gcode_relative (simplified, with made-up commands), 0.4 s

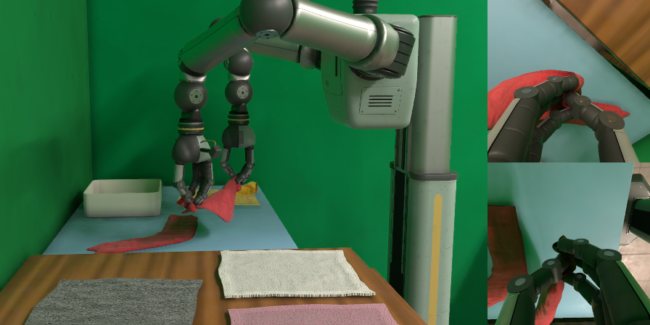R 373 -80 128, 1 1 -100, -100 -4 -1, 0, tips 0 -7 144, 23 -4 143, 0 9 149, -23 -6 144. L 501 191 131, 0 -1 -100, 82 57 0, 0, tips 0 4 145, 23 2 143, 0 -14 149, -23 4 143. Base. Camera 502 1581 425, -9 -98 -15, -100 9 0

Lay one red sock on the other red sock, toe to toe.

T1 G91 G1 X28.2 Y33.3 Z19.2 A-0.1 B0.0 C-4.8 S0.0
T1 M100 (thumb) 0.0 -0.2 1.2
T1 M100 (middle) 0.0 -1.0 -0.3
T1 M100 (ring) 0.0 1.1 0.0
T2 G91 G1 X50.6 Y19.3 Z20.4 A0.2 B-0.3 C-5.6 S0.2
